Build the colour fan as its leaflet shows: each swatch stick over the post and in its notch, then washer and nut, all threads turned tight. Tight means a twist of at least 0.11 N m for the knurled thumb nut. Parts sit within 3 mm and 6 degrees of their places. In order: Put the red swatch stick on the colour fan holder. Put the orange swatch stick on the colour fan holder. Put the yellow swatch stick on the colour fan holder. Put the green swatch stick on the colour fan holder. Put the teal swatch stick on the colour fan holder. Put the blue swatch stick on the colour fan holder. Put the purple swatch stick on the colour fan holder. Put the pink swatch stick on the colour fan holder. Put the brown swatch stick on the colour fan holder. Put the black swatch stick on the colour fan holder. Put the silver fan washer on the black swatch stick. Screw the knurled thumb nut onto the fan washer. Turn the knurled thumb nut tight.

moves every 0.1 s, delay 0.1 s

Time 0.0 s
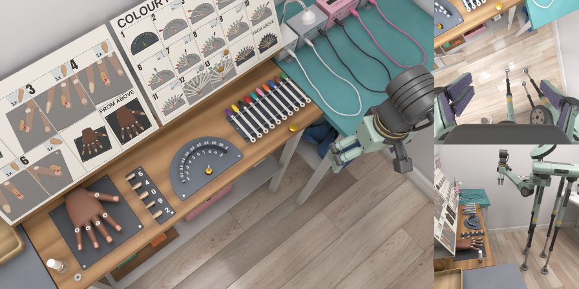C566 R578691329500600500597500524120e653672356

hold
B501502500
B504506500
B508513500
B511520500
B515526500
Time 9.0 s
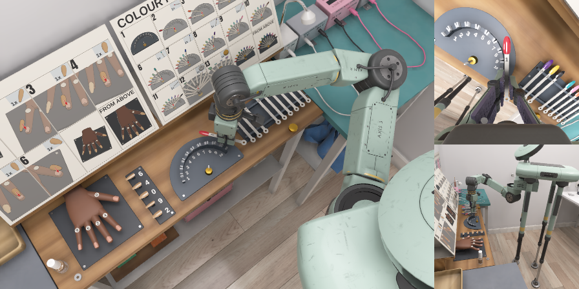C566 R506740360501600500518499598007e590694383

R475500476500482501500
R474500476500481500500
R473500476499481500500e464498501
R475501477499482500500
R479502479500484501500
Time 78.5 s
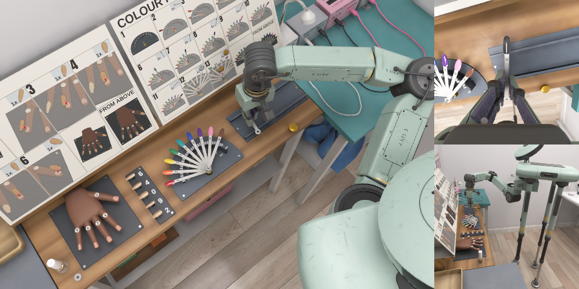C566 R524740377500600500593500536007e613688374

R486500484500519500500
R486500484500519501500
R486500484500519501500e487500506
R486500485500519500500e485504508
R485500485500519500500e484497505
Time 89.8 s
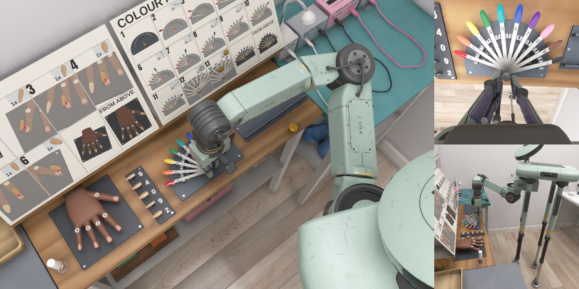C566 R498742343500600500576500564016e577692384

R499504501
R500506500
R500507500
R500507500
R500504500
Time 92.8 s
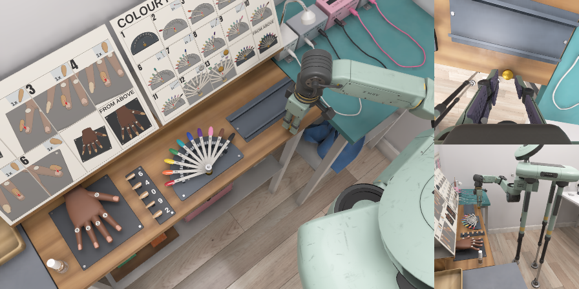C566 R557748378500600500564500576032e643705356

hold
hold
R500500500
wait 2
R500505500
R501510501
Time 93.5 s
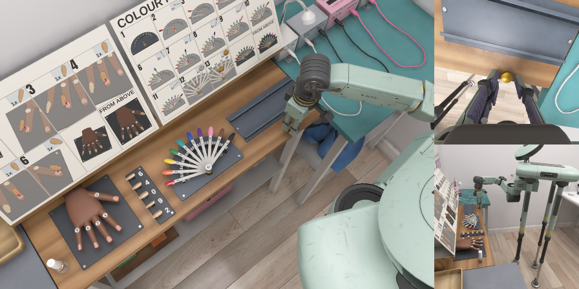C566 R557750378500600500565500576032e643705356

R501510501
R500507500
hold
R500501500
hold
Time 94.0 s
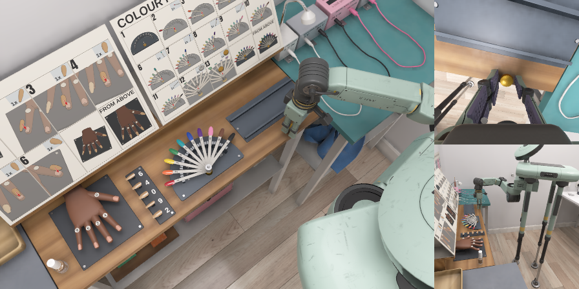C566 R557754378500600500565500576032e643707356

hold
R500500500500500500487
hold
hold
hold
hold
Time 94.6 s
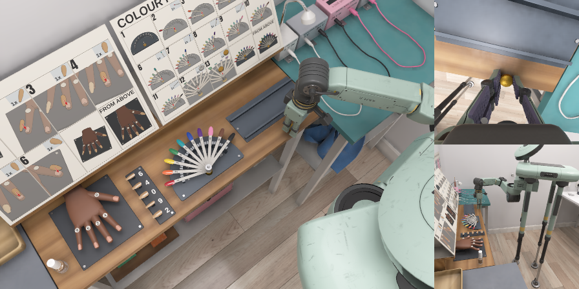C566 R557754378500600500565500576023e644707356

hold
R500499500500500500495
R500492500
R499483500
R495471498500498500500
R489464494500496500500
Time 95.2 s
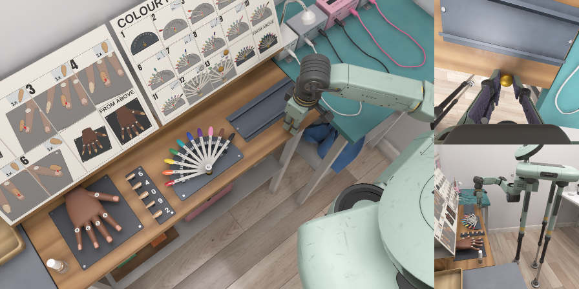C566 R556746378500600500564500577023e642703357

R475472486500492500500
R462485479499487500500
R455495475499484500500e462486529
R453499474500483500500e458485528
R453500474500483500500
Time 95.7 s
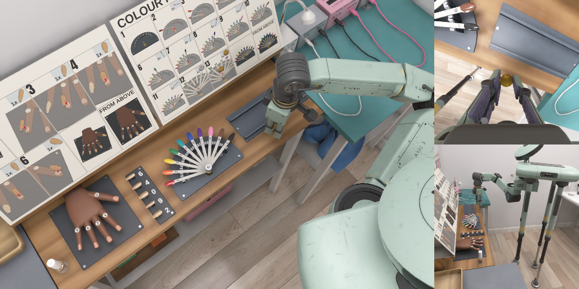C566 R537738367501600500544499590023e625694369

R453500475499484501500
R455500475499484501500
R455500475500484501500
R455500475500485501500
R456501476500485501500
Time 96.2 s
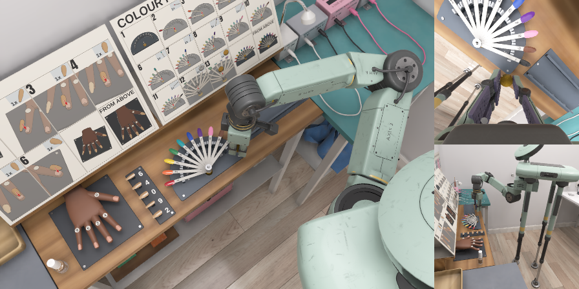C566 R512738353501600500515500599023e596690381

R461502479500486501500e454495507
R468503483500489501500e462496503
R480504489500493501500
R489505494500496501500
R496504498
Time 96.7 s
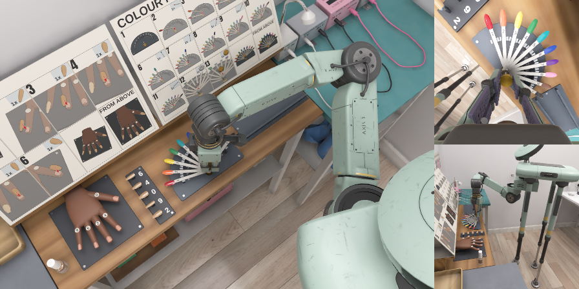C566 R497740344500600500497500600023e578689383

hold
R500500500
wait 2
R500501500
R500503500
R499503500
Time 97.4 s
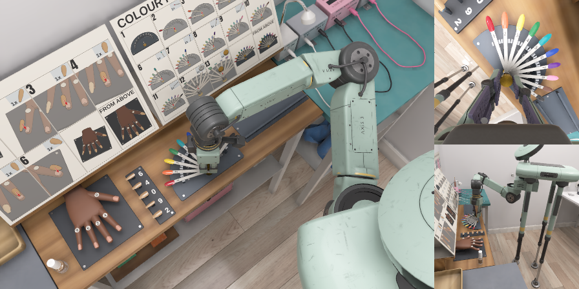C566 R497741344500600500497500600023e578689383

R499503500
R500503500
R500503500
R500503500
hold
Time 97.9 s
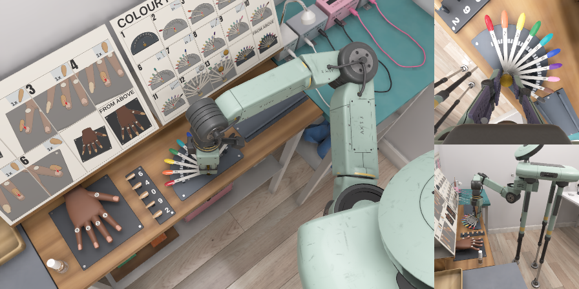C566 R497742344500600501497499600023e578690383

hold
R500500499499505500500
R500500499499513500500
R499500499500529500500
R499500499500544500500
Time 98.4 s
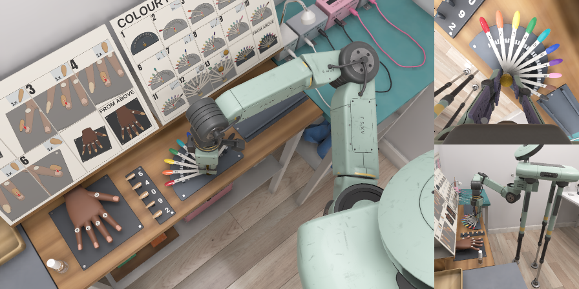C566 R497742344500600501519499598023e578687382

R499500499499551500500e501494498
R499500499499553500500e500499500
R499500499500553501500e500503501
R499500499500552501500e501501500
R499500499500551501500e499503501
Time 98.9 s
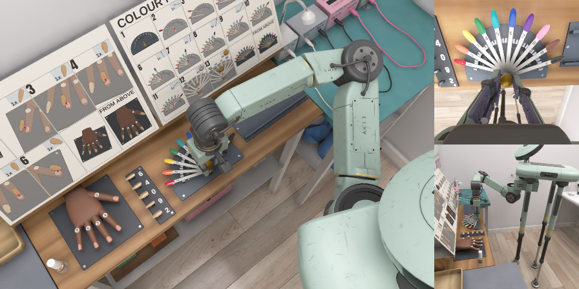C566 R497742344500600501591500542023e579685381

R499500499499553500500e500500500
R499500499499553501500e499502500
R499500499500552501500
R498500499500552501500e499500500
R498500499500551500500e499501501
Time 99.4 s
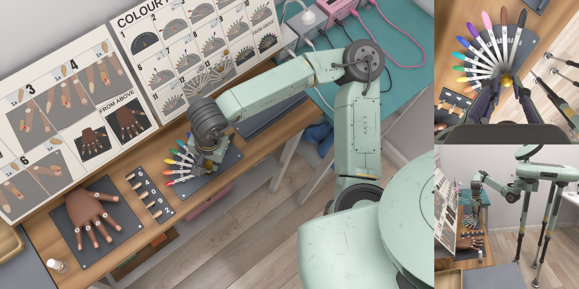C566 R497742344500600500585500448023e579685381

R498500499500551501500e498504501
R498500499500553501500e500498499
R498500499500552501500e499503501
R498500500500552501500e500500500
R498500500500551501500e499503501
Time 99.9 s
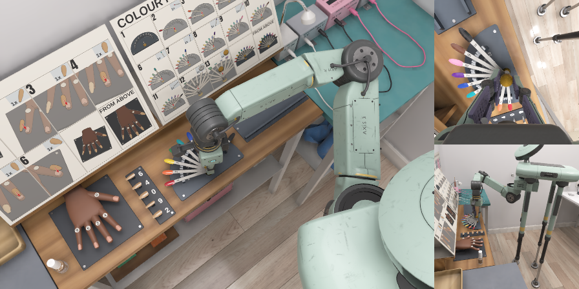C566 R497742344500600500506500400023e579685381

R498500500500553500500e500498500
R498500500500552500500e499502501
R499500500500553501500e501498499
R499500500500551501500e501499499
R499500500500553500500e500498499
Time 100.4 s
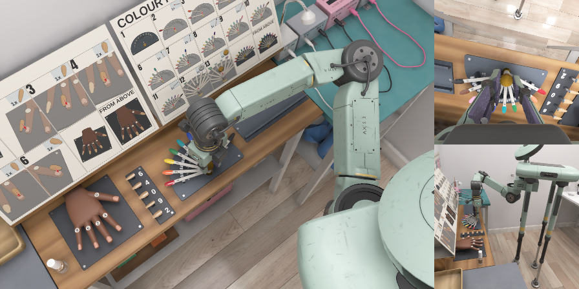C566 R497743344500600500421500439023e579685381

R499500500500552500500e499501500
R499500500500551500500e499499500
R499500500500552500500e499501501
R499500500500548500500e499500500
R499500500500532500500
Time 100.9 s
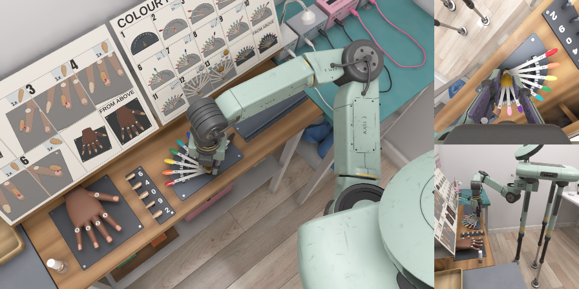C566 R497743344500600500404500529023e579685382

R499500500500515500500e499498499
R499500500500506500500
R499500499500504500500
R499500499500504500500
R499500500500504500500
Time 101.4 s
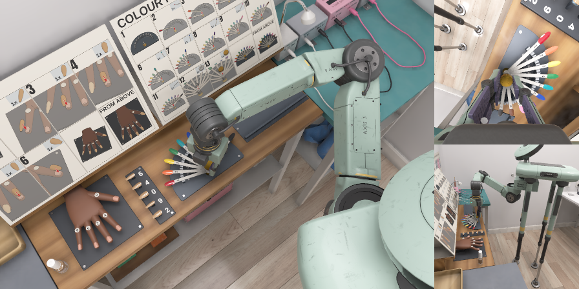C566 R497743344500600500411500545023e579684381

hold
hold
R499500499500494500510
R499500499500486500509
R499500500500469500500
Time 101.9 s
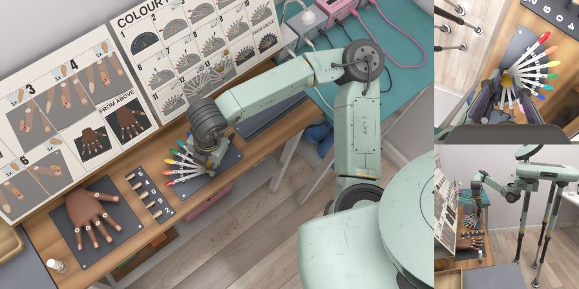C566 R496743344500600500408500539029e579684381

R500500500500453500500e496522508
R500500500500446500500
R500500500500445500500
R500500500500446500500
R500500500500445500500e499507502
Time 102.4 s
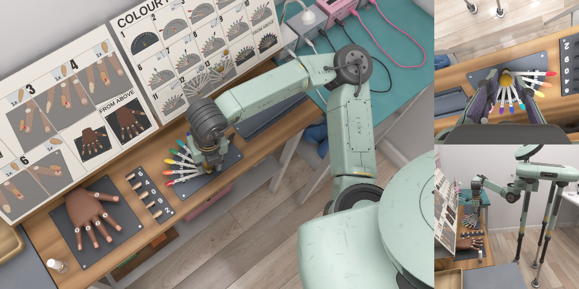C566 R496742344500600500416500446032e576696385

R500500500500445500500
R500500500500444500500e501499500
R500500500500445500500e500499500
R501500500500445500500e502499500
R500500500500445500500e500500500
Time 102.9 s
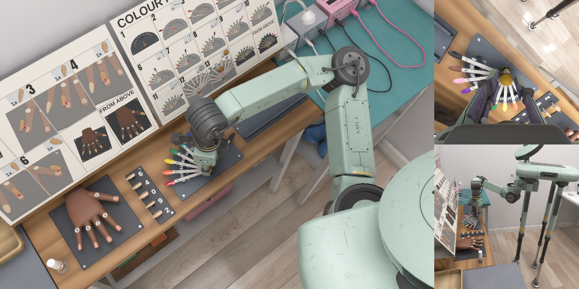C566 R497742344500600500503500400032e576696385

R500500500500445500500e501497499
R500500500500444500500e500497499
R500500500500445500500e499503501
R500500500500445500500e500500500
R500500500500445500500e500500500
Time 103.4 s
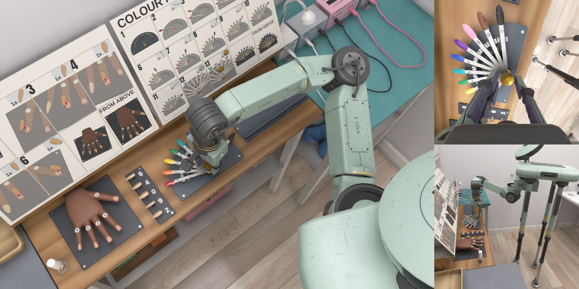C566 R497743344500600500588500452032e576696385

R500500500500446500500e501496499
R500500500500445500500
R500500500500445500500e500500500
R500500500500446500500e500500500
R500500500500445500500e501499500
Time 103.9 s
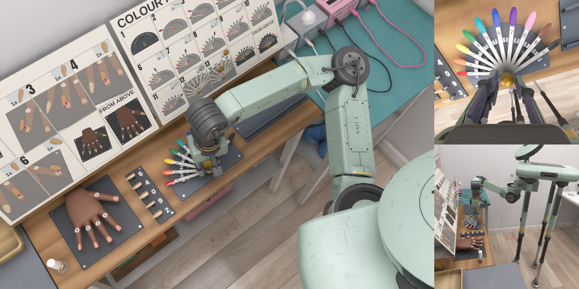C566 R497742344500600500586500551032e576696385

R500500500500445500500e500500500
R500500500500444500500e501496499
R500500500500449500500e500497499
R500500500500464500500
R500500500500480500487
